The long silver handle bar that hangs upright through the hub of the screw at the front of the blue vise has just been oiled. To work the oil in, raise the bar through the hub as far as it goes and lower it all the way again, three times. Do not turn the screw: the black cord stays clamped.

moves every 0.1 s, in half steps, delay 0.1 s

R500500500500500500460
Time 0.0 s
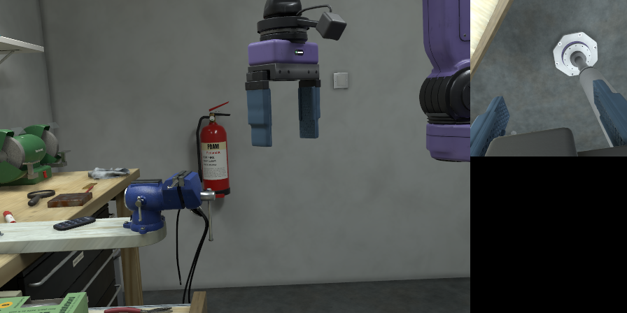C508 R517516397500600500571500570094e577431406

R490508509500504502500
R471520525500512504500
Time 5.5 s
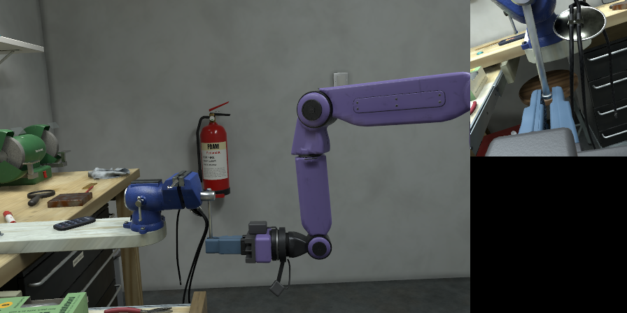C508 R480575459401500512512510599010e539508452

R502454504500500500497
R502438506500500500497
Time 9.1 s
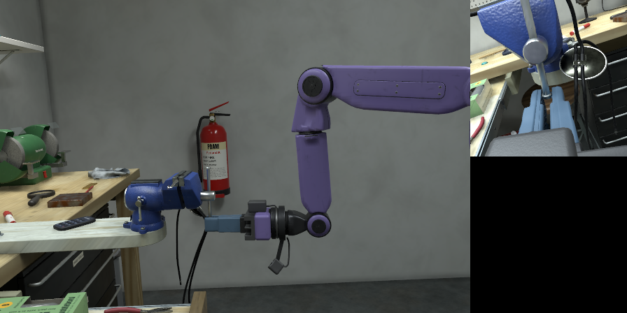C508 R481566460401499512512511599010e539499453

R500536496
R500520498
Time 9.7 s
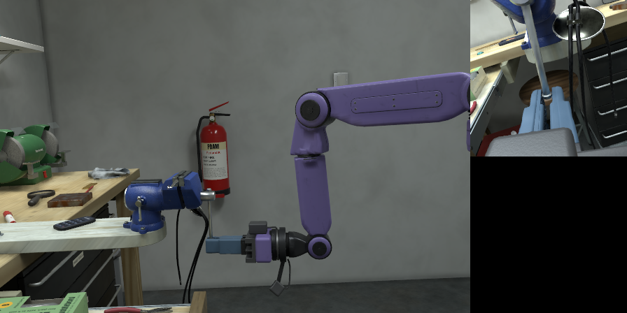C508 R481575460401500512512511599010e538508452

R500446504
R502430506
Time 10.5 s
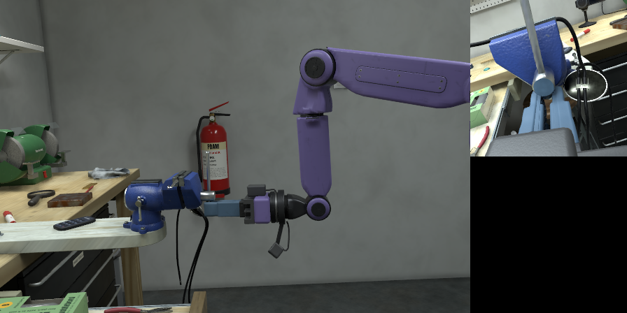C508 R481556461401500512512511599010e541488452

R500514500
R500534498
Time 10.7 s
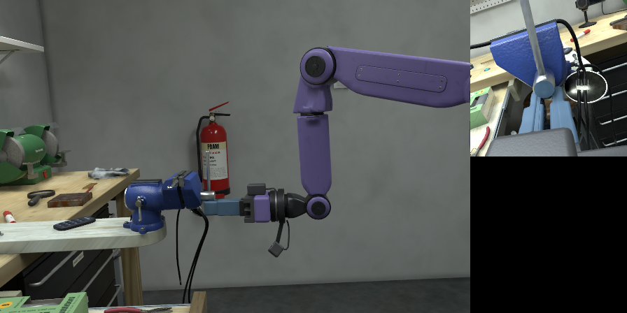C508 R481556461401500512512511599010e541488452

R498556494
R498570494e492568496
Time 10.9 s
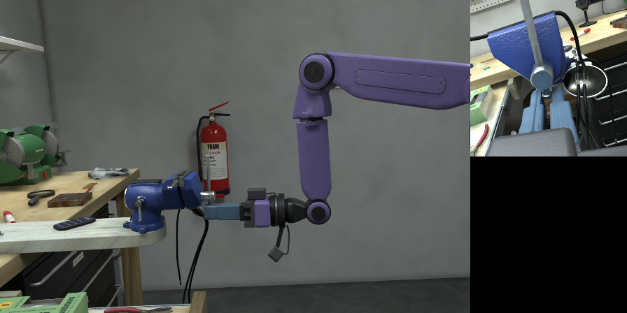C508 R481559461401500512512511599010e540492453

R498566494
R500552494
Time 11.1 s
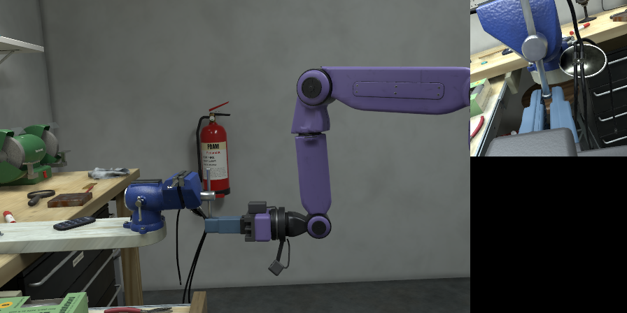C508 R481567460401499512512511599010e539500452

R500534496
R500520496
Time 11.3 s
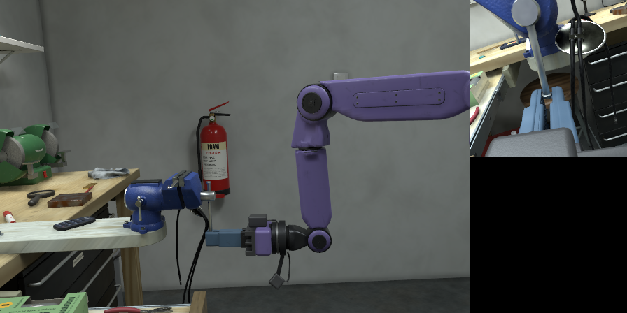C508 R481573460401499512512511599010e539506452

R500510498
hold
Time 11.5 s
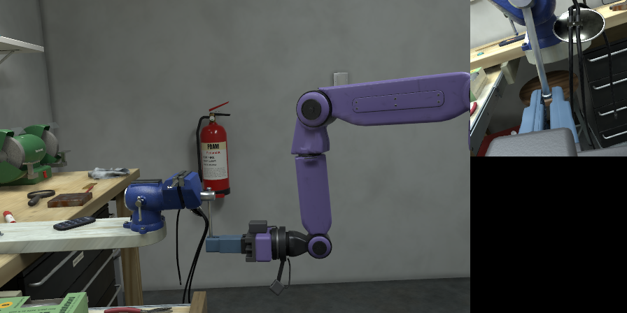C508 R481575460401500512512511599010e538508452

hold
R500500500500500500497
R500500500500500500497
hold
R500500500500500500497
R500500500500500500527
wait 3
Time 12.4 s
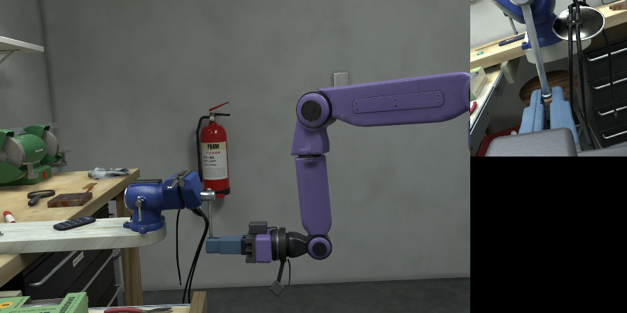C508 R481575460401499512512511599010e538508452

hold
hold
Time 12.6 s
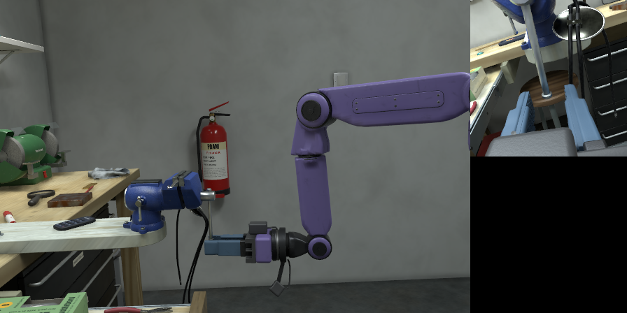C508 R481575460401499512512511599037e538508452

R506500498
R524502495
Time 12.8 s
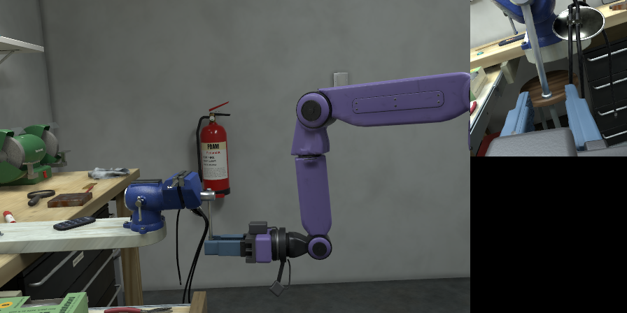C508 R481575460401499512512511599037e538508452

R546502492
R571500492
